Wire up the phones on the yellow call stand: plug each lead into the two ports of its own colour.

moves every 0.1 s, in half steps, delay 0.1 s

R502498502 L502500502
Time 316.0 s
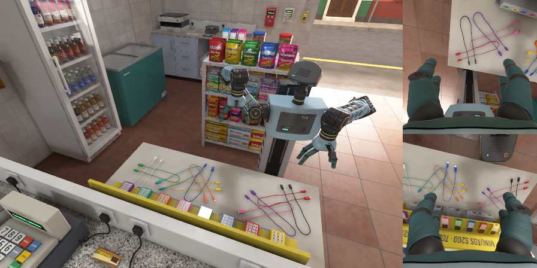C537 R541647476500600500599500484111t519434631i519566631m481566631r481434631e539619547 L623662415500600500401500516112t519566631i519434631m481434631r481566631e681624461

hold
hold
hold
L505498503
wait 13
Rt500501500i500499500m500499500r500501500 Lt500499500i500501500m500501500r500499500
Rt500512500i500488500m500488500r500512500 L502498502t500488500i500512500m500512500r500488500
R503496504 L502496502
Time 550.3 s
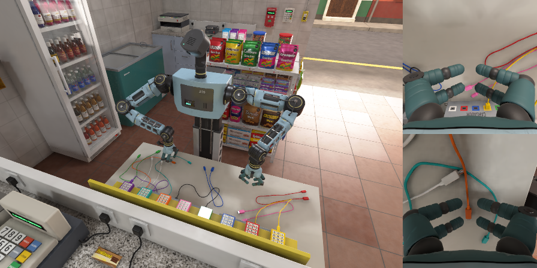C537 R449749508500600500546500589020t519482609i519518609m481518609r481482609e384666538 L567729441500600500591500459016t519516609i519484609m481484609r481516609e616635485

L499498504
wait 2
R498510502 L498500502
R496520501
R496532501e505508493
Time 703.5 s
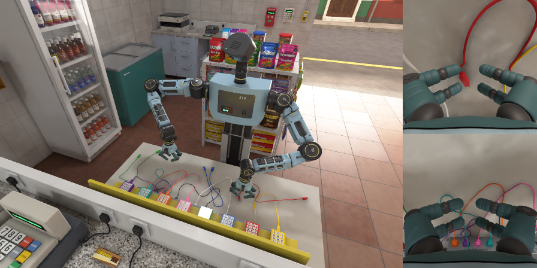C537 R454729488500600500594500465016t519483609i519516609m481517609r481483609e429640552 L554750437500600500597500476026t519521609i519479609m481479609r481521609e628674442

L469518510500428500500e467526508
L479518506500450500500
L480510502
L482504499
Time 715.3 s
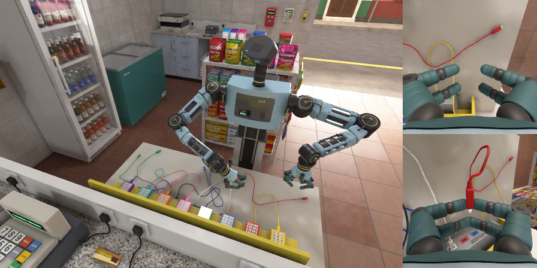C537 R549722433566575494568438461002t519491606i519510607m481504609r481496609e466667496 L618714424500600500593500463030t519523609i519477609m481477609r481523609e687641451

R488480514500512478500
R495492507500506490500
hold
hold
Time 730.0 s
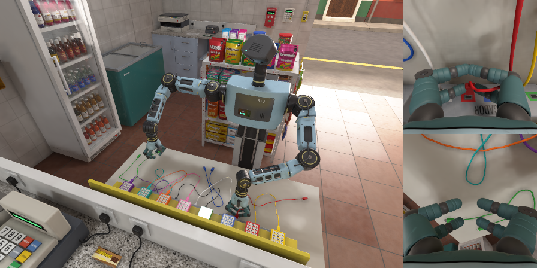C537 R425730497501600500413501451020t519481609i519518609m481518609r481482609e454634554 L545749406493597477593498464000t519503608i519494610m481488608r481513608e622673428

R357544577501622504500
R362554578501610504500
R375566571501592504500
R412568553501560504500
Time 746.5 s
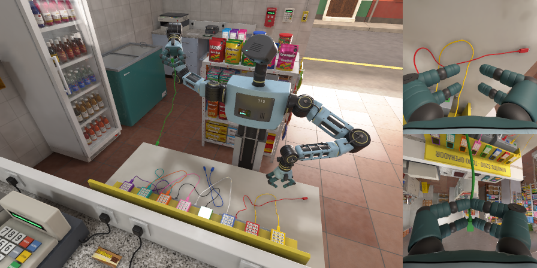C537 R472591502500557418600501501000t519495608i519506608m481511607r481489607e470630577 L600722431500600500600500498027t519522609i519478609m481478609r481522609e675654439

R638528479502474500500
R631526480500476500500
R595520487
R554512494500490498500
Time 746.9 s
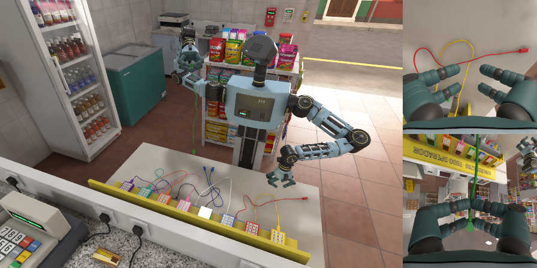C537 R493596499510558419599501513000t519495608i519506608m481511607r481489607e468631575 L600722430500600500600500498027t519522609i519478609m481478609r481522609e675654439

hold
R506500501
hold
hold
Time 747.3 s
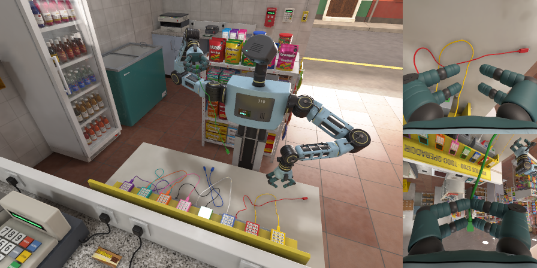C537 R495597499512557419599500515000t519495608i519506608m481511607r481489607e468631575 L600722431500600500600500498027t519522609i519478609m481478609r481522609e675654439

R502498502500498500500
hold
hold
hold
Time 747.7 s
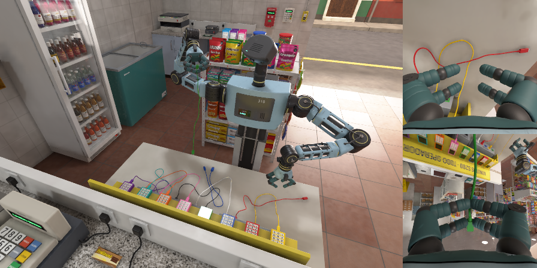C537 R495596499513557419599500515000t519495608i519506608m481511607r481489607e468631575 L600722431500600500600500498027t519522609i519478609m481478609r481522609e675654439

hold
hold
R500522502517502503500
R496550499536502506500
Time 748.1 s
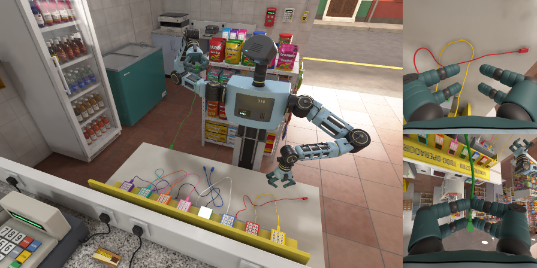C537 R495597499512559420599500515000t519495608i519506608m481511607r481489607e468631575 L600722431500600500600500498027t519522609i519478609m481478609r481522609e675654439

R482584489559500510500e491464485
R467610474573500511500e483458475
R446630447569502510500e481468471
R429642423558504508500e477476465
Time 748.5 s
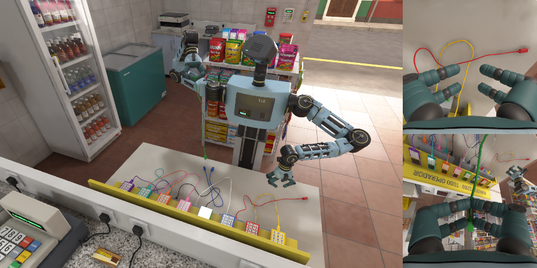C537 R490613495508583445599500515000t519495608i519506608m481511607r481489607e465625571 L600722431500600500600500498027t519522609i519478609m481478609r481522609e675654439

R419644403544508506500
R421642390534510506500
R442646382530512507500
R472652379527512505500
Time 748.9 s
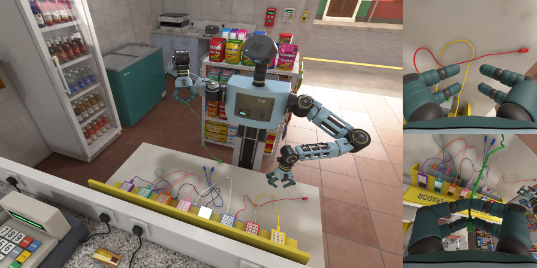C537 R477637479504594466599499511000t519495608i519506608m481511607r481489607e459624561 L600722431500600500600500498027t519522609i519478609m481478609r481522609e675654439

R513658384527514505500
R547660390527516503500
R577658399527516503500e481622316
R596654401525518502500e506594330
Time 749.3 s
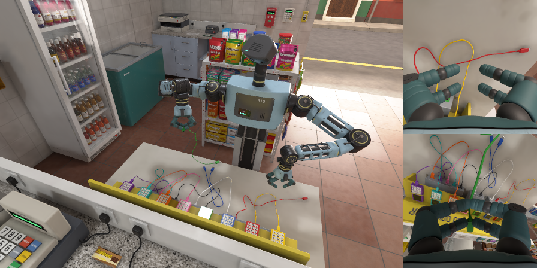C537 R481663461502598482600499503000t519495608i519506608m481511607r481489607e450642533 L600722430500600500600500498027t519522609i519478609m481478609r481522609e675654439

R604650400521522502500e526574341
R603648396519528503500e544570348
R602646388514536501500e561572355
R599646383512542500500
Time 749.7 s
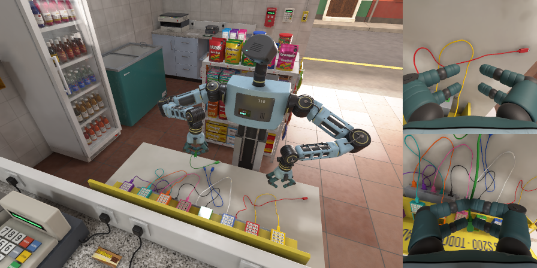C537 R497688444500600495599500488000t519495608i519506608m481511607r481489607e455654507 L600722430500600500600500498027t519522609i519478609m481478609r481522609e675654439

R592646378508544499500
R579644378506540499500
R559638388502530500500
R537624402
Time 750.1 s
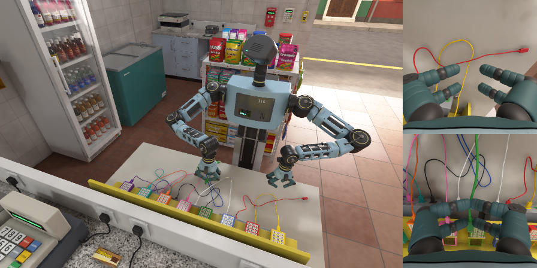C537 R510712425500600502594501467000t519495608i519506608m481511607r481489607e470664488 L600722430500600500600500498027t519522609i519478609m481478609r481522609e675654439

R515600424496508501500
R501572447
R494544469
R495522483
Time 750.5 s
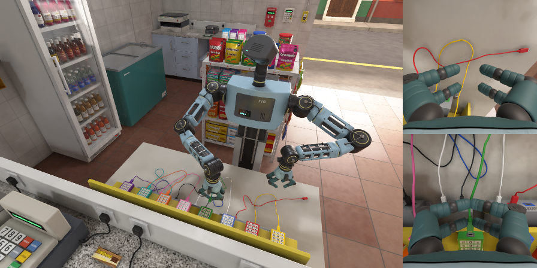C537 R512726414500600502593501464000t519495608i519506608m481511607r481489607e479668482 L600722430500600500600500498027t519522609i519478609m481478609r481522609e675654439

hold
hold
hold
hold
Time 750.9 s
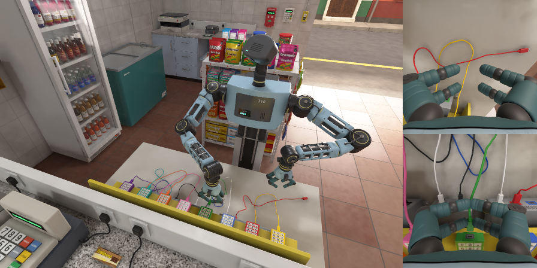C537 R512727413500600501593500463000t519495608i519506608m481511607r481489607e479668482 L600722430500600500600500498027t519522609i519478609m481478609r481522609e675654439

hold
hold
R496498503
hold
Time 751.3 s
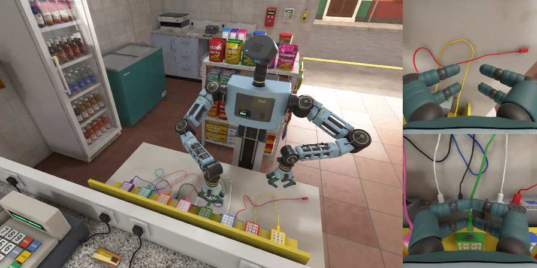C537 R511727413500600501593500463000t519495608i519506608m481511607r481489607e479668482 L600722430500600500600500498027t519522609i519478609m481478609r481522609e675654439

R496498503
hold
hold
R496500499
R495500493498500500500
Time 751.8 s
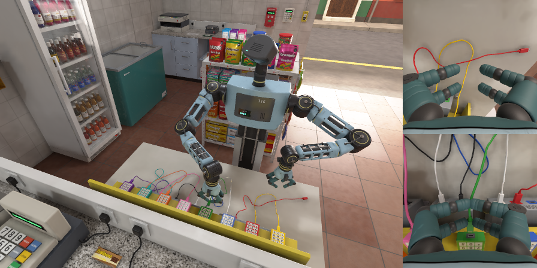C537 R511727413500600501593500463000t519495608i519506608m481511607r481489607e479668482 L600722430500600500600500498027t519522609i519478609m481478609r481522609e675654439

R494500489
R494498487
R494498489
R494498489
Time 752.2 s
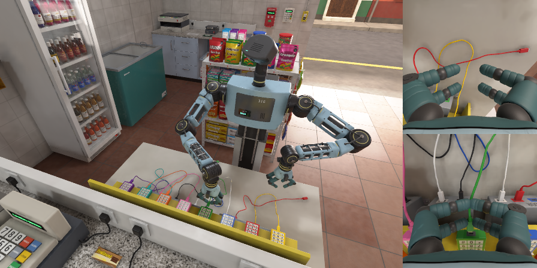C537 R510727411500600500593500463000t519495608i519506608m481511607r481489607e480668481 L600722430500600500600500498027t519522609i519478609m481478609r481522609e675654439

R494498489
R494498487
R491498485
R491500481
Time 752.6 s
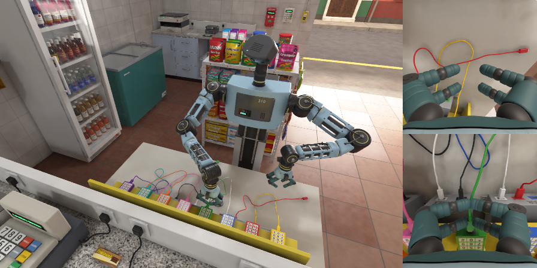C537 R510727410500600500593500464000t519495608i519506608m481511607r481489607e481667480 L600722431500600500600500498027t519522609i519478609m481478609r481522609e675654439

R491500481
hold
Rr500521479
hold
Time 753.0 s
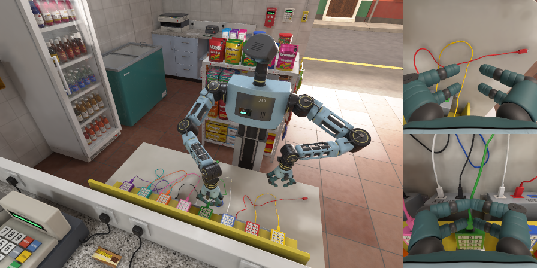C537 R510726409499600499593500463000t519495608i519506608m481511607r481490606e482667479 L600721431500600500600500498027t519522609i519478609m481478609r481522609e675654439

hold
R490506488
R490508492498500498500
R492510499490496500500
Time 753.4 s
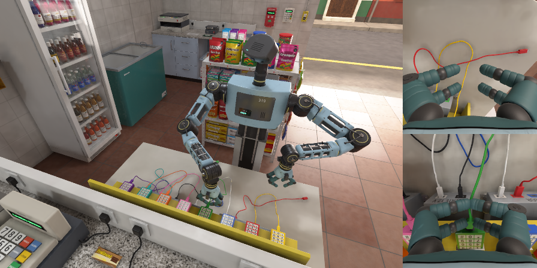C537 R510726409499600499593500463000t519495608i519506608m481511607r481490606e481667479 L600721431500600500600500498027t519522609i519478609m481478609r481522609e675654439

R492512501486494501500
R491510496
R490504490
R489502484
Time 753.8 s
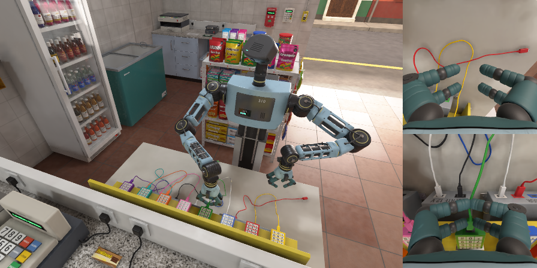C537 R509727409499600492594498466000t519495608i519506608m481511607r481490606e478668483 L600722431500600500600500498027t519522609i519478609m481478609r481522609e675654439

R488500480
R486502478
R486504478
hold
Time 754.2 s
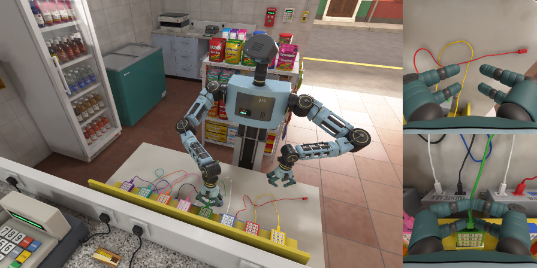C537 R508727407499600492594498466000t519495608i519506608m481511607r481490606e480668481 L600722431500600500600500498027t519522609i519478609m481478609r481522609e675654439

hold
hold
R493500493
hold
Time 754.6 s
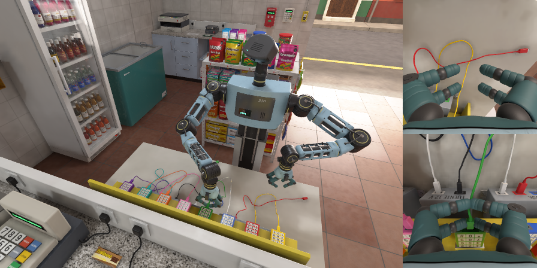C537 R509728407499600492594498466000t519495608i519506608m481511607r481490606e480668481 L600722431500600500600500498027t519522609i519478609m481478609r481522609e675654439

hold
hold
hold
R494500499
